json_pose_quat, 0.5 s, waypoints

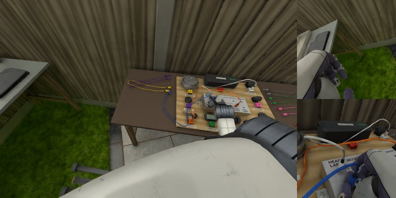R 347 -547 854, 44 -4 -90, 27 -95 17, 0, tips 18 37 105, 19 56 107, 7 43 64, -10 42 58, -22 41 52. L 390 470 1136, 0 0 -100, -100 1 0, 10, tips 17 -29 107, 18 -65 108, 6 -43 74, -10 -40 66, -21 -40 59. Base. Head -22 55. Camera 117 -26 1475, 53 -22 -82, -38 -93 0
{"right": {"position": [0.347, -0.547, 0.854], "rotation": [0.055, 0.962, 0.154, 0.220], "gripper": 0.000, "thumb": [0.018, 0.037, 0.105], "index": [0.019, 0.056, 0.107], "middle": [0.007, 0.043, 0.064], "ring": [-0.010, 0.042, 0.058], "little": [-0.022, 0.041, 0.052]}, "left": {"position": [0.390, 0.470, 1.136], "rotation": [0.002, -0.705, 0.709, -0.001], "gripper": 0.010, "thumb": [0.017, -0.029, 0.107], "index": [0.018, -0.065, 0.108], "middle": [0.006, -0.043, 0.074], "ring": [-0.010, -0.040, 0.066], "little": [-0.021, -0.040, 0.059]}, "base": [0.000, 0.000, 0.000], "head": [-0.387, 0.959]}

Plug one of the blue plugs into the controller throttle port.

{"right": {"position": [0.347, -0.549, 0.851], "rotation": [0.072, 0.970, 0.084, 0.217], "thumb": [0.018, 0.045, 0.102], "index": [0.020, 0.049, 0.104], "middle": [0.007, 0.044, 0.063], "ring": [-0.011, 0.043, 0.056], "little": [-0.021, 0.042, 0.051]}, "left": {"position": [0.390, 0.469, 1.137], "index": [0.017, -0.064, 0.108]}}
